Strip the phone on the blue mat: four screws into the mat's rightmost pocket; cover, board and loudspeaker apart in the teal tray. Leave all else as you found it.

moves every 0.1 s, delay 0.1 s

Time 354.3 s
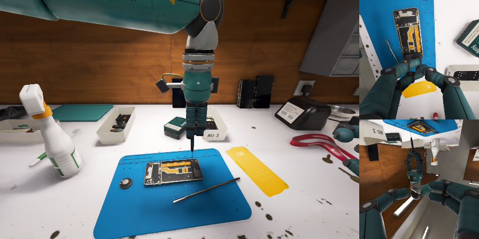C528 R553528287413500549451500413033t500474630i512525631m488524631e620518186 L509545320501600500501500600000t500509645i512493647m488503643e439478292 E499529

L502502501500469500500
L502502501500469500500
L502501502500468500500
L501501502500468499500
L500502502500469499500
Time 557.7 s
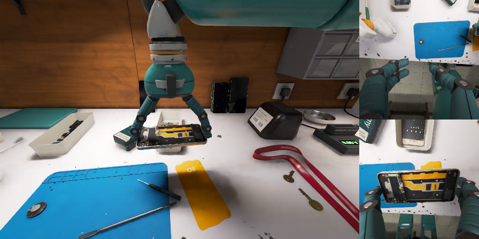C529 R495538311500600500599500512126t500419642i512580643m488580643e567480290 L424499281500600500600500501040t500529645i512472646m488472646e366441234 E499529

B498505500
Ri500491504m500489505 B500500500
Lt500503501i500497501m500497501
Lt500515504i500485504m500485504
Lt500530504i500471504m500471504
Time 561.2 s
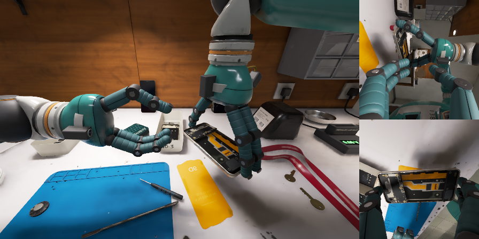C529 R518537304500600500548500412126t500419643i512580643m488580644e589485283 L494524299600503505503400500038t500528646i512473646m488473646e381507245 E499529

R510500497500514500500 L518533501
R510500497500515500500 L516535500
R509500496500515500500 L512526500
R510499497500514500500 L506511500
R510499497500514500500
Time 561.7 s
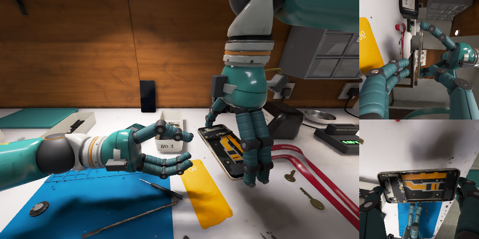C529 R523537302500600500522500403126t500419643i512580643m488580644e594487280 L503539300600500505500400500039t500528646i512472646m488473646e393521245 E499529

R509500497500514500500
R507501498500510500500
R503500499
R500500500499501500500
hold
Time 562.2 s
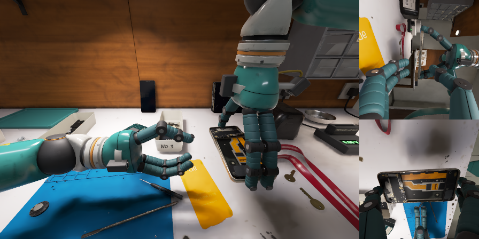C529 R527538301500600500505500400126t500419642i512580643m488580644e598487278 L503539300600500505500400500039t500528646i512472646m488473646e394521245 E499529

R500499500500500500500
L506500500
L516500501
L524500501
L526499502
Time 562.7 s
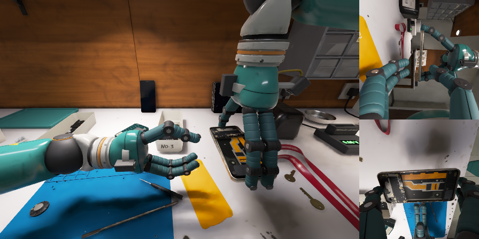C529 R527537301500600500505500400126t500419643i512580643m488580644e598487278 L508539300600500505500400500039t500528646i512472646m488473646e395521246 E499529

L525500502
L524500502e515501512
L524500501
L523500501
L517500501
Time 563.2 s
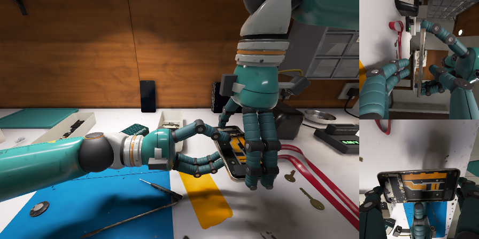C529 R527537301500600500505500400126t500419643i512580643m488580644e598487278 L521539301600500505500400500039t500528646i512472646m488473646e404523252 E499529

hold
L501500500
Lt500499500i500501500
Lt500495500i500505500m500504500
R500500500
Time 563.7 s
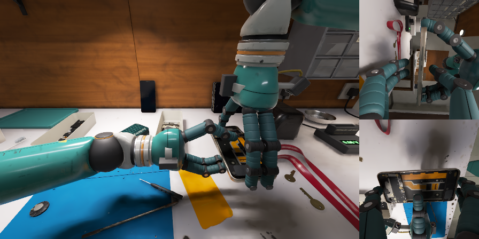C529 R527537301500600500505500400126t500419642i512580643m488580644e598487278 L524539301600500505500400500038t500528646i512473646m488473646e407524253 E499529

Lt500495500i500505500m500504500
Lt500495500i500505500m500504500
Lt500495500i500505500m500504500
Lt500495500i500505500m500504500
Lt500495500i500505500m500504500
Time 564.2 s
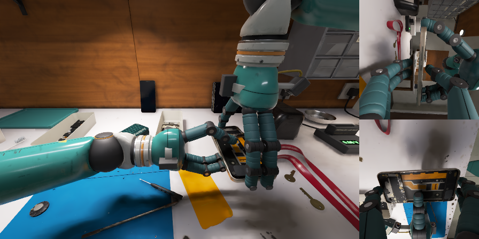C529 R527537301500600500505500400126t500419642i512580643m488580644e598487278 L524539301600500505500400500023t500520646i512480646m488479646e407524253 E499529

Ri500489504m500489504 Lt500495500i500505500m500504500
Lt500495500i500505500m500504500
Lt500495500i500505500m500504500
Lt500495500i500505500m500504500
Lt500495500i500505500m500504500
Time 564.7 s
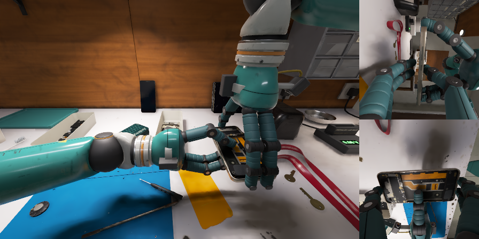C529 R527537301500600500505500400126t500419642i512580643m488580643e598487278 L524539301600500505500400500010t500513646i512487647m488485646e407524253 E499529

Lt500495500i500505500m500504500
Lt500500499i500505500m500504500
Lt500501499i500505500m500504500
Li500501500m500504501
Lm500504500
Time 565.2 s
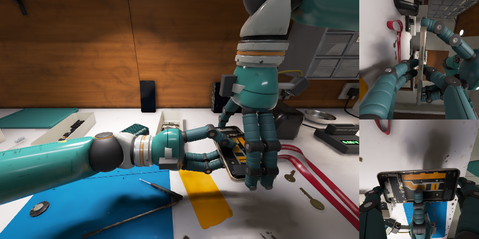C529 R527538301500600500505500400126t500419642i512580643m488580643e598487278 L524539301600500505500400500003t500511645i512493647m488490646e407524253 E499529

Li500499499m500505500
Lt500497499i500504499m500502499
Lt500493498i500507498m500504498
Lt500490495i500510496m500506496
hold
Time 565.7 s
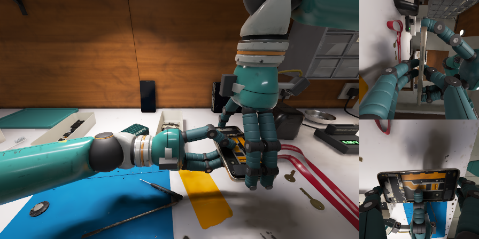C529 R527537301500600500505500400126t500419642i512580643m488580643e598487278 L524539301600500505500400500000t500510645i512494647m488493646e407524253 E499529

Lt500490496i500509496m500507497
hold
hold
hold
hold
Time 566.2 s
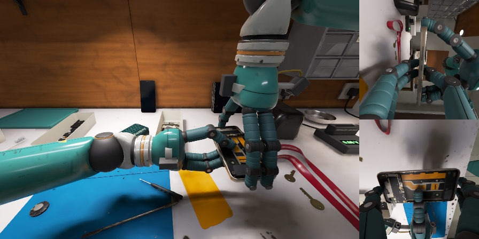C529 R527537301500600500505500400126t500419642i512580643m488580643e598487278 L524539301600500505500400501000t500509645i512494646m488494646e407524253 E499529

Rt500510504i500493503m500493503
Rt500503501i500498501m500498501
Rt500499499i500501499m500501499
R500500500t500498499i500502499m500502499
Rt500497498i500503498m500503498
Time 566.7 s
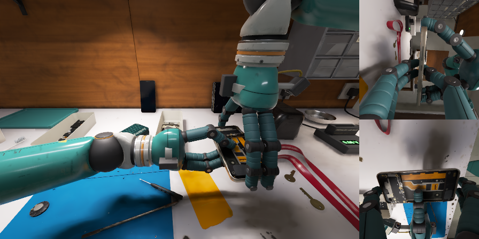C529 R527538301500600500505500400126t500418641i512581642m488581643e598487278 L524539301600500505500400501000t500509645i512494646m488494646e407524253 E499529

Rt500495497i500505497m500504497
Rt500494496i500506496m500506496
hold
hold
hold
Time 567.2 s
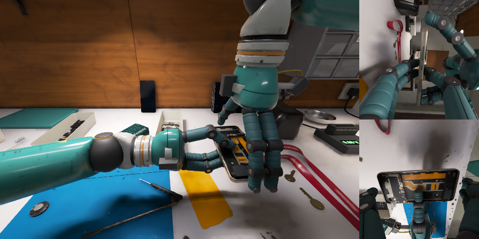C529 R527537301500600500505500400126t500411637i512587639m488587639e598487278 L524539301600500505500400501000t500509645i512494647m488494646e407524253 E499529

Rm500501499
hold
hold
hold
hold
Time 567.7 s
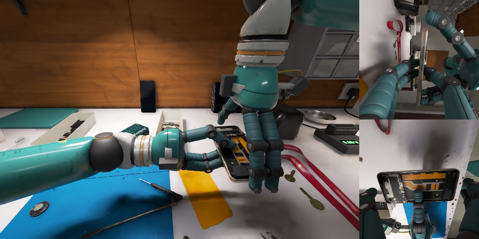C529 R527537301500600500505500400126t500410637i512588638m488588638e598487278 L524539301600500505500400501000t500509645i512494647m488494646e407524253 E499529

hold
hold
hold
R500486500
R503474499e504481504
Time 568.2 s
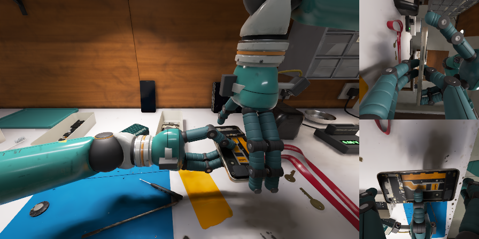C529 R527537301500600500505500400126t500410637i512588638m488588638e598487278 L524539301600500505500400501000t500509645i512494646m488494646e407524253 E499529

R521480496e521476494
R541496493e537483480
R550503491 Li500510496m500506498
R551503490
R550502490
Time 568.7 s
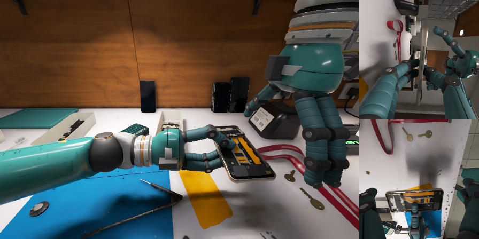C529 R544531298500600500505500400126t500410637i512588638m488588638e611478271 L524539301600500505500400501000t500509645i512494647m488493646e407524253 E499529

R550503491
R550503491
R550503491e528484459
R550503491
R551503491
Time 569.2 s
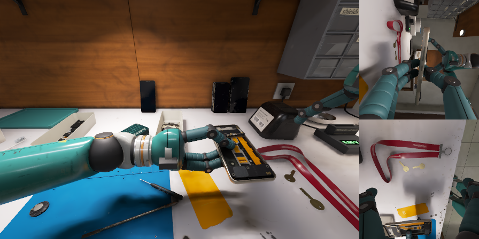C529 R571533293499600500505500400126t500410637i512588638m488588638e630470250 L524539301600500505500400500000t500509645i512495647m488493647e407524253 E499529

R550503491
R547502492
R529501495
hold
R501500500
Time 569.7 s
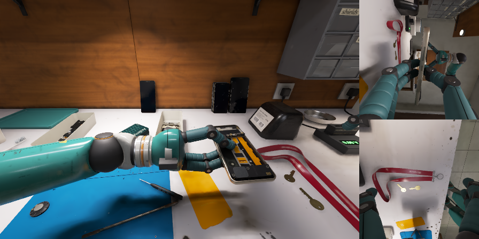C529 R593534289499600500505500400126t500410637i512588638m488588638e637458232 L524539301600500505500400500000t500509645i512495647m488493647e407524253 E499529

hold
R500500500 L499501500
L493506499501500500500
L487513499
L489522500500500504500
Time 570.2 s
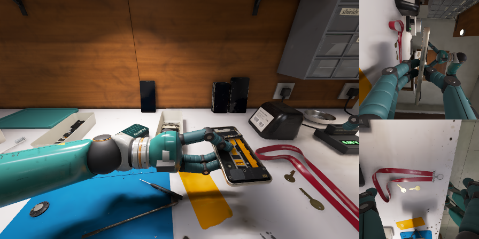C529 R593534289500600500505500400126t500410637i512588638m488588638e637458232 L522541301600500505500400500000t500509645i512495647m488493647e407524252 E499529

L495528500500500508500
L500525500500500510500
L501520500499500511500
L500514501499500512500
L500510500499500514500
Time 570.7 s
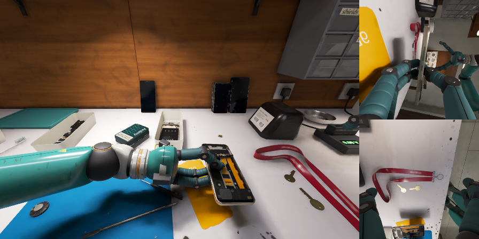C529 R593534289500600500505500400126t500410637i512588638m488588638e637458232 L521554301599516505516401501000t500509645i512495647m488493647e406523254 E499529

L501508500499500514500
L502506501500500513500
L501504501500500512500
L500501501500500510500
L501501500499500508500
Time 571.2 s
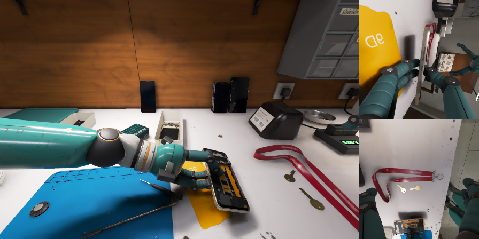C529 R593534289500600500505500400126t500410637i512588638m488588638e637458232 L521558301592539505539408501000t500509645i512495647m488493647e404508267 E499529

L502502501499500508500
L502500501500500509500
L502499500500500509500
L503499500499500509500
L503499500499500509500
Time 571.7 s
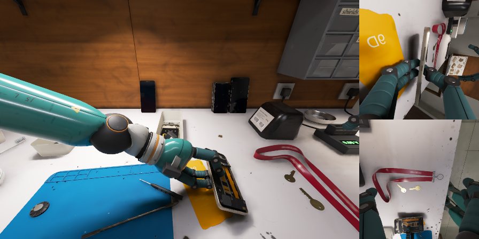C529 R593534289500600500505500400126t500410637i512588638m488588638e637458232 L522559301585553504553415502000t500509645i512495647m488493647e409491279 E499529

L503498501500500509500
L502498501499500510500
L503497501499500510500
L503497501500500510500
L505496500499500513500
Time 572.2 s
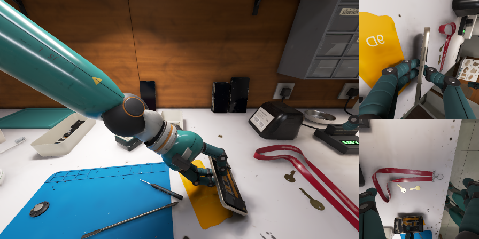C529 R593534289500600500505500400126t500410637i512588638m488588638e637458232 L523559301574567504567426503000t500509645i512495647m488493647e423470288 E499529

L507494501499500516500
L508493502499500518500
L508494501499500519500
L508494501499500519500
L508494500499500518500
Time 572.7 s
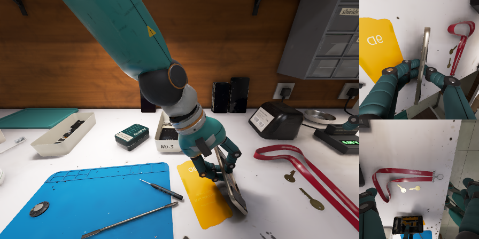C529 R593534289500600500505500400126t500410637i512588638m488588638e637458232 L526557301550587502587450504000t500509645i512495647m488493647e452446289 E499529

L507496500500500516500
L506497500500500513500
L505498500499500511500
L504498500499500509500
L503499501500500506500
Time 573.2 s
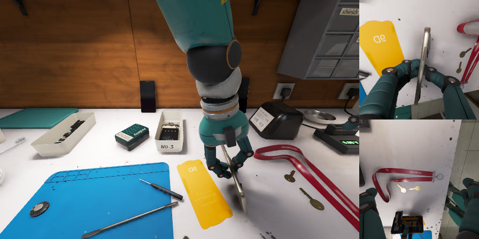C529 R593534289500600500505500400126t500410637i512588638m488588638e637458232 L528556301526597501596474505000t500509645i512495647m488493647e474438280 E499529

hold
hold
hold
hold
hold
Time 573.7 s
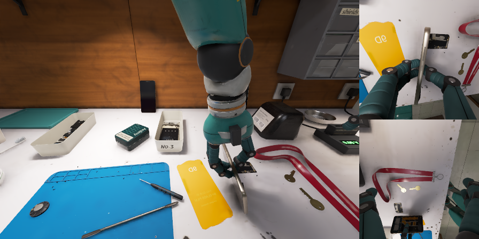C529 R593534289500600500505500400126t500410637i512588638m488588638e637458232 L529556301522597501597478505000t500509645i512495647m488493647e478438278 E499529

L500502500
L500503500
L500504499
L500503500
L500503500
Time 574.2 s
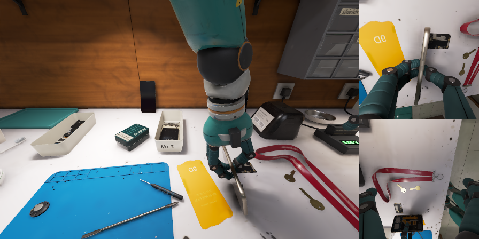C529 R593534289500600500505500400126t500410637i512588638m488588638e637458232 L529557301522597501597478505000t500509645i512495647m488493647e478438278 E499529

L500503500
L500503500
L500503500
L500503500
L500500500t500491496i500510495
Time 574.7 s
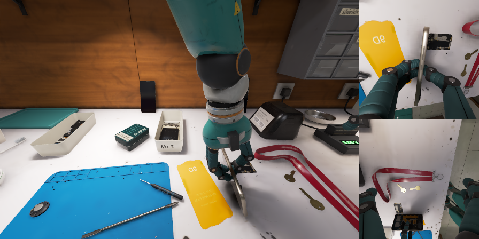C529 R593534289500600500505500400126t500410637i512588638m488588638e637458232 L528558301522597501597478505000t500509645i512495647m488493647e478440279 E499529

hold
hold
hold
hold
hold
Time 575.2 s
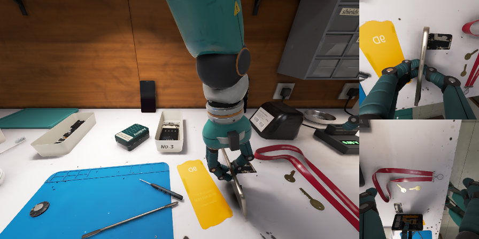C529 R593534289500600500505500400126t500410637i512588638m488588638e637458232 L528558301522597501597478505000t500509645i512495647m488493647e478440279 E499529

L501499499
L501498500
L499498508500500501500
L497499517500500502500
L496500520500500502500
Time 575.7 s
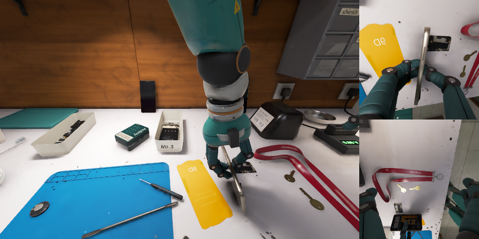C529 R593534289500600500505500400126t500410637i512588638m488588638e637458232 L528558304521598501598479505000t500509645i512495646m488493647e478440279 E499529

L496499520500500502500
L496499520500500502500
L497499519500500503500
L500500512500500505500e503510501
L503500504500500506500e508507498
